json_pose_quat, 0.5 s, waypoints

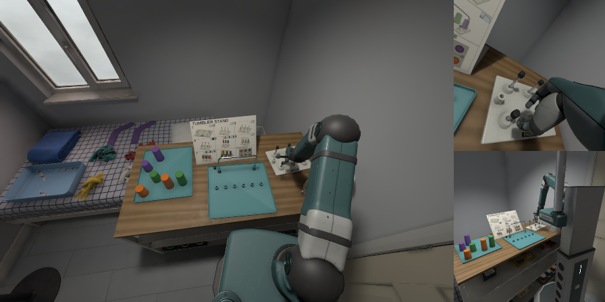R 646 -55 118, 0 1 -100, 99 -13 0, 14, tips 15 26 124, 15 66 125, 6 43 74. Base. Camera 13 188 959, 60 12 -79, 20 -98 0
{"arm": {"position": [0.646, -0.055, 0.118], "rotation": [0.002, -0.751, -0.660, -0.003], "gripper": 0.014, "thumb": [0.015, 0.026, 0.124], "index": [0.015, 0.066, 0.125], "middle": [0.006, 0.043, 0.074]}, "base": [0.000, 0.000, 0.000]}

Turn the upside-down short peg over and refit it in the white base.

{"arm": {"position": [0.651, -0.051, 0.093], "rotation": [0.002, -0.748, -0.664, -0.002], "gripper": 0.015, "index": [0.015, 0.068, 0.126], "middle": [0.006, 0.044, 0.075]}}
